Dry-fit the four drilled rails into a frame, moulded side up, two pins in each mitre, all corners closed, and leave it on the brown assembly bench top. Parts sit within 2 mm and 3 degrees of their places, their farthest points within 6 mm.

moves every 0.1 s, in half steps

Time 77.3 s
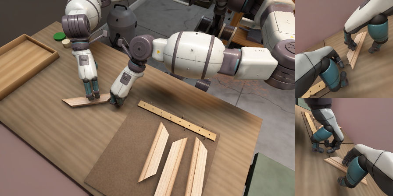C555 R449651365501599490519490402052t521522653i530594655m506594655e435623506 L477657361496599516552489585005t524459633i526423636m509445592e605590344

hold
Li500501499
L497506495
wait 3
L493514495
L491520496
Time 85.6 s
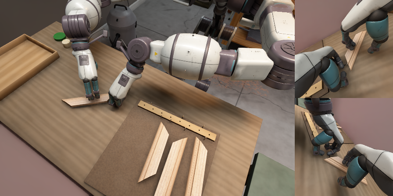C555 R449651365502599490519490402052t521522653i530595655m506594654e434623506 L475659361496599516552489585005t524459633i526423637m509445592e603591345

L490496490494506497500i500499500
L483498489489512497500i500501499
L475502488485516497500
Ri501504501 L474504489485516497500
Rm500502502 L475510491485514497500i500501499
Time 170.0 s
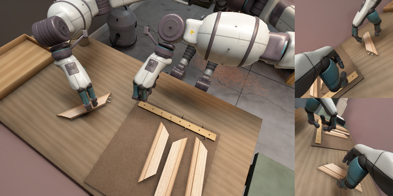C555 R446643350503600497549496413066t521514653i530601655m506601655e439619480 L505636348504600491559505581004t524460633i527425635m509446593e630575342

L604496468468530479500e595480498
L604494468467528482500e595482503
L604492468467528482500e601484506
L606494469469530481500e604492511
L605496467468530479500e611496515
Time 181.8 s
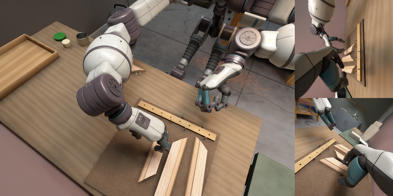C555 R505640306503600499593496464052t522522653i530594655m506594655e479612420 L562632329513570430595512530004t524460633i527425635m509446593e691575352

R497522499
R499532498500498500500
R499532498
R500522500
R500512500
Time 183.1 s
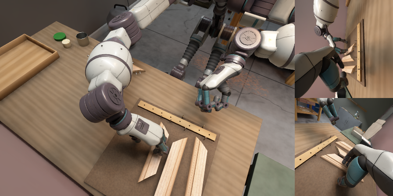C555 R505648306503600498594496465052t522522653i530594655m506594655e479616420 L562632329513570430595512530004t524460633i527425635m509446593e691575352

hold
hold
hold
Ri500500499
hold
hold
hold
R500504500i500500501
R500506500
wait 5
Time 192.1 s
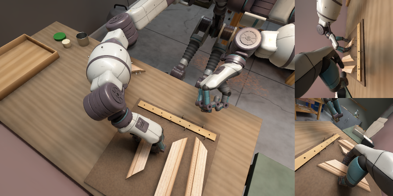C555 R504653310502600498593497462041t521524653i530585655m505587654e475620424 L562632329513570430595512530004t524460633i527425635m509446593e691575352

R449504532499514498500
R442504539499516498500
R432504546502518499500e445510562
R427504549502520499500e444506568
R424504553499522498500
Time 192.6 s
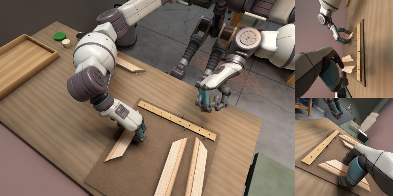C555 R487653320502600498586497448041t521525653i530585655m505587654e462623438 L562632329513570430595512530004t524460633i527425635m509446593e691575352

R425504555499524498500 L497500499
R425502555499524498500 L482504501
R428504556502524499500 L463506504
R428506556502524499500e457504580 L442510507
R429508557500524500500t501508499i499493499m500496500 L427512508e413484475
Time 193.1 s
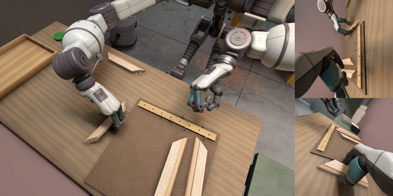C555 R469653335502600497572497431029t521533652i530580654m506584654e449626458 L553633330513570430595512530004t524460633i527425635m509446593e683574349

R429506557500526500500t501507499i499492499 L410514511e396486473
R431506556500526500500m500496499 L401516511e386488476
R435506552499524498500t501508499i500491498 L399518512e386494480
R443508545500520500500i500492498 L401518511e394496485
R454510537500516500500 L414514510e407498492
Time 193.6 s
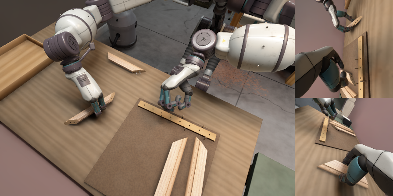C555 R452653347501600496556496417027t521533653i530579654m505582654e441626476 L528637332514570430595512530004t524460633i527425635m509446593e654571343

R464512531502512499500 L431512508
R475516521502508499500 L454508503
R483518511500506500500 L469506501
R489518506 L485504501
hold
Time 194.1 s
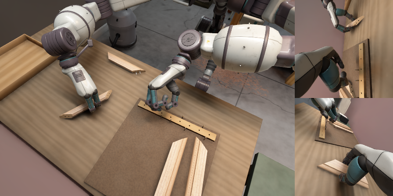C555 R448653351501600497551496414028t521533652i530580654m505583654e439626482 L519639334514570430595512530004t524460633i527425635m509446593e641572342

hold
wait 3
L496502497
L495502496
hold
hold
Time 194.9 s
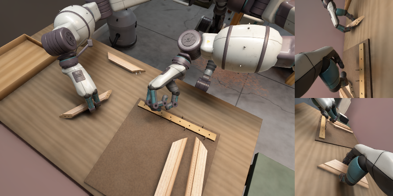C555 R448653351501600497551497414028t521533652i530580654m505583654e439626482 L518639333513570430595512530004t524460633i527425635m509446593e641572342

hold
R496506500t500503500i500495499m500498500
R496496500t501500500i500499500m500499500
R497484499t500499500i500501500m500501500 L497502499
R498472501
R500468516499498498500t500499500i500502500m500502500
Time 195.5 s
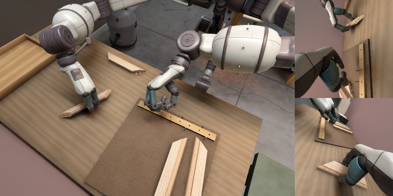C555 R447650352501600497551496414030t521532653i530581654m505584654e439625482 L518639333513570430595512530004t524460633i527425635m509446593e641572342

R497476536i500502500m500502500
R493488545500498500500t500495500i500507500m500506500
R492498543502496499500t500491500i500511500m500509500
R497504527t500491500i500510500
R500510512
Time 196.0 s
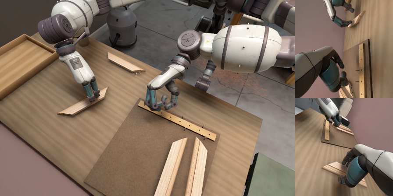C555 R446647361502600497553496416047t521524653i530591655m505592654e437624490 L518639333513570430595512530004t524460633i527425635m509446593e641572342

R501508502i500503500
R500504500500500500500
hold
hold
hold
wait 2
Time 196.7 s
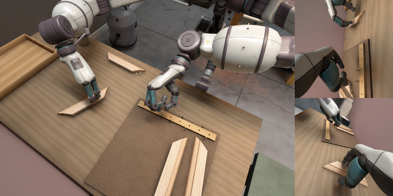C555 R446648361502600497553496416051t521522653i530594655m505594654e437625491 L518639333513570430595512530004t524460633i527425635m509446593e641572342

R488504516500490500500e498496508
R479506528500480500500e498496513
R480508522
R493510508
R500514500500498500500
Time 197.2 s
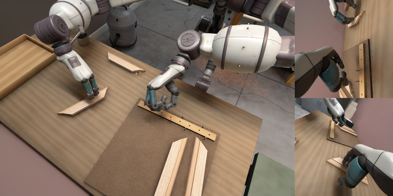C555 R443650365502600497561496421051t521522653i530594655m505594654e437625493 L518639333513570430595512530004t524460633i527425635m509446593e641572342

R502514499
R500518500
R500528500t500500501
R500542500m501501501
R498556501
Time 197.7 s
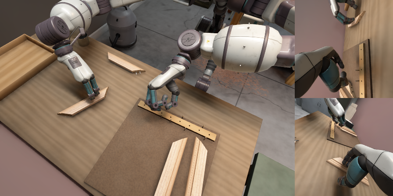C555 R443651365504600494561493421051t521522653i530593654m505593654e437626493 L518639334513570430595512530004t524460633i527425635m509446593e641572342

R498558501
R497556499509500504500i500503502 L495506496500500500500
Rm500502502
Rm500503502
Ri501504502 L494504494
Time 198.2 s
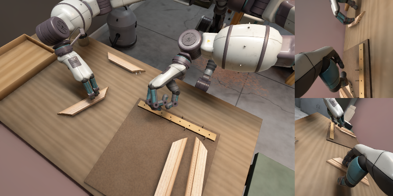C555 R443651365506600492561490421050t521522654i529592654m506593654e437627494 L519639334513570430595513530004t524460633i527425635m509446593e641573342

hold
Ri501504502
R499556498m500504502
Ri501505502
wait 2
R501560497i501505502
R501564497
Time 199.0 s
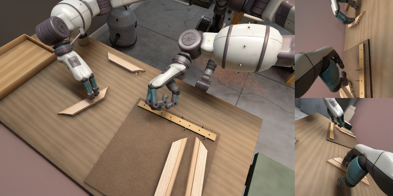C555 R443651366506599492560490421051t521522654i530593655m506594654e437628494 L519638334513570430595513530004t524460633i527425635m509446593e641573342

R501566497
hold
hold
Ri501506501
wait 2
Rm499504502 L494520494
L494536494e492514498
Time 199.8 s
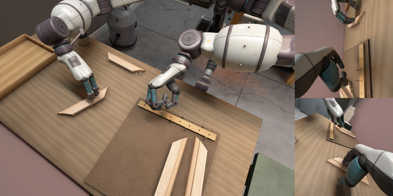C555 R443651366506599491560489421052t521522654i530594654m506594654e437628495 L519639334513570430594513530004t524460633i527425635m509446593e641573342

L494554494e493520495
L493560492e488526495
Ri502506502 L493558492e488528495
L494546494e489524497
L495532496e498516496
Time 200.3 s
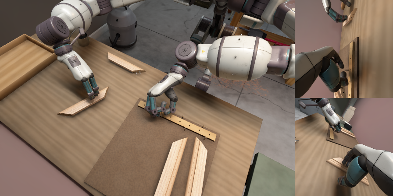C555 R443651366506599491560489421052t521522654i529594655m506594654e437628495 L518651334513570430594513530004t524460633i527425635m509446593e638579340

L494520494e497506499
Ri502507501 L494512494
hold
hold
hold
Rm500503502
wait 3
Ri502507502 L493508492
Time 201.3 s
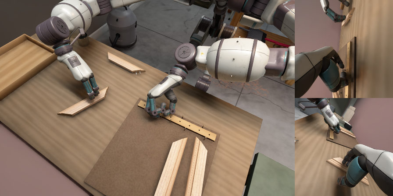C555 R443651366506599491560489421052t521522654i530594654m506595654e437628495 L518653334513570430595513530004t524460633i527425635m509446593e638580340

L492510490
Ri502508502m499502502 L492514490
hold
L495510491
Ri502508501
hold
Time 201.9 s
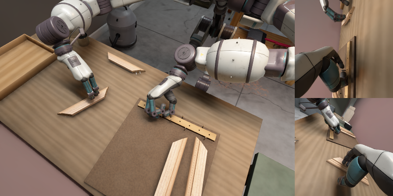C555 R443651366506599491560489421052t521522654i530594654m506595654e437628495 L518653333513570430595513530004t524459633i527425635m509446593e638581340

Lt500498500i500501500
L495508496t500495500i500505500
L496508497
Li501505500
Rm499502502 Lt500497500i500505500
Lt500497500i500505500
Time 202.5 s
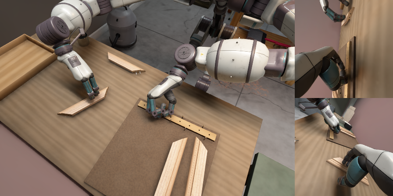C555 R443651366506599491560489421052t521522654i530594654m506595654e437628495 L518654334513570430595513530000t524454633i527432635m509446593e638581340

Lt500497500i500504500
Ri502509502 Lt500496500
Rm499501502 L494506494t500496500
L494502494t501497498i501504498m500500499
L494496494t501499499m500501496
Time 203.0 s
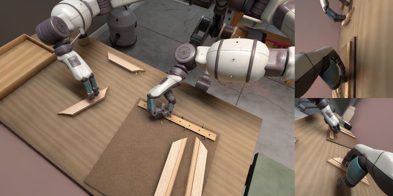C555 R443651366506599491560489421052t521522654i530594655m506595655e437628495 L518653334513570430595513530000t524451633i528434636m509446592e638580340

L496490493i501503499
L494484494m500500496
L494476494i500502499m500500496
Ri501510501 L494472494e503478505
L494474494m500500498e503476505
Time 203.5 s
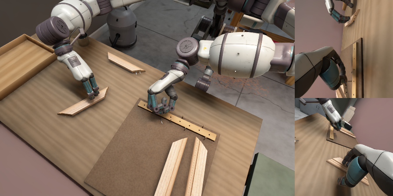C555 R443651366506599491560489421052t521522654i530594655m506595655e437628495 L518645334513570430595513530000t524451633i528435635m509446586e639577341

Rm499501501 L493482492t500499499m500499499e500484504
Ri502510501 Le499492503
Li500501499
L494508494
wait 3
Rm500500502
hold
hold
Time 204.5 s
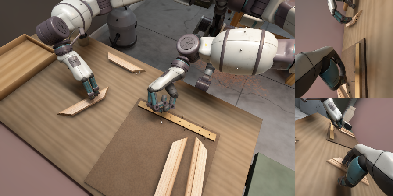C555 R443651366506599491561489421052t521522654i530594654m506595654e437628495 L518643334513570430595513530000t524452633i528435635m509445585e640575341

Ri502510502 L500506491502512499500
L505504488502526499500t500502500i500497500m500500502
L514500483502540499500t500506500i499491500m500500503e586502503
Rm499499502 L517498481502550499500t500508500i499489500m500498504e607500508
L520496478502560499500t500506500i499493500m500500506e620500514
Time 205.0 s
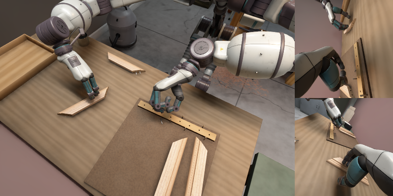C555 R443651366506599491561489421052t521522654i530594655m506595654e437628495 L521642332495570429599512505000t524457633i527427635m509445588e655575342

L521496477503566501500e617490522
L520498478503560501500
L515498478503550501500e563472523
L507500483503536501500e535470517
Ri502511502 L503500485503522501500e518474513
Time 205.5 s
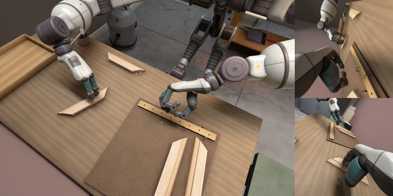C555 R443651366506599491561489421052t521522654i530593655m506594655e437628495 L525639329463569438590512458005t524460633i527424635m509445593e676570347

Le506486506
Ri502512501 L495506491502504499500
hold
L493508492
hold
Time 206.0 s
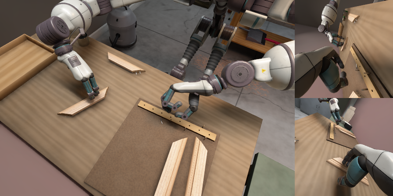C555 R443651366506599491561489421052t521522654i530594655m506595655e437628495 L525639329460570441588512454005t524460633i527424635m509445593e676568348

hold
Ri503512501
hold
hold
Rm500500501 L494522494e505530493
L495536496e509552488
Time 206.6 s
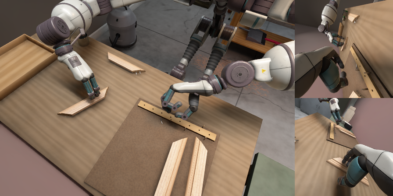C555 R443651366506599490561489421054t521522654i531598655m505594654e437628495 L525640329460570441588512454005t524460633i527424635m509445593e677569348

R500564496i501507502m500500502 L497554495e508564486
Ri500506502 L499560494e508556489
Ri500505501 L500558496
L497544495
Ri499504501 L495532496
